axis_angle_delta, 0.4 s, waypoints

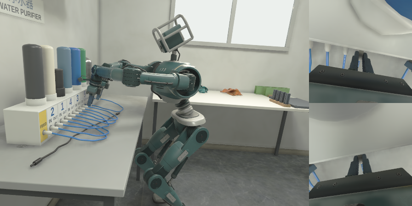R 468 -206 52, 26 -3 -96, -35 -94 -7, 12. L 531 -40 52, 22 -16 -96, -36 -93 7, 12. Base. Camera 579 1187 363, -34 -91 -23, -94 33 7

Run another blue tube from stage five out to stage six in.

right position: 0.7 -0.2 -0.1; rotation: -0.20 -0.98 -0.03 0.6; gripper: 0.0
left position: 0.6 -0.2 -0.1; rotation: -0.45 -0.88 -0.14 0.8; gripper: 0.0
base: 0.0 0.0 0.0
